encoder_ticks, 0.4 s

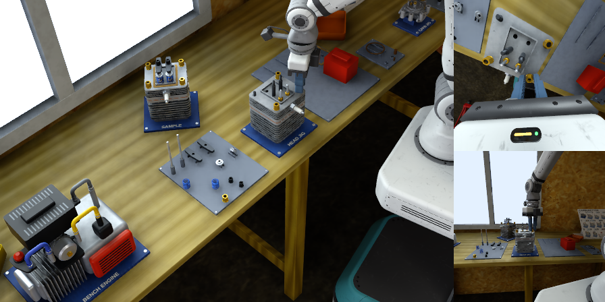R joints -19 5 124 0 51 0, 426 125 148, 0 0 -100, 33 -94 0, 18. Torso joints 464. Base. Camera -150 1203 1247, 41 -53 -74, -83 -56 -6
1834,2106,3455,2048,2628,2044,18,464,0,0,2048

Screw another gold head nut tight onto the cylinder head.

1836,2108,3454,2052,2629,1447,18,464,0,0,2048
